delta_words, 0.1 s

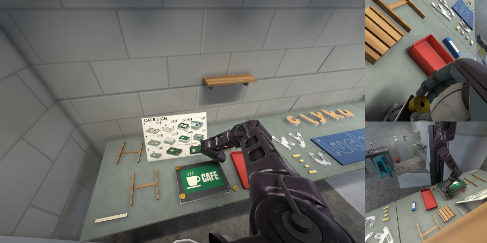R 213 709 427, 0 100 0, 97 0 22, 19, tips 12 23 104, 20 55 106, 5 55 105, -8 34 50, -18 33 45. Base. Head -28 42. Camera 1607, 0 67 74, 100 0 0

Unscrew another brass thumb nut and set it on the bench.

R up 1 ccw 28 tipleft 1 close 15t501513497i498491498m500493497r500500499l500500498 B500500500
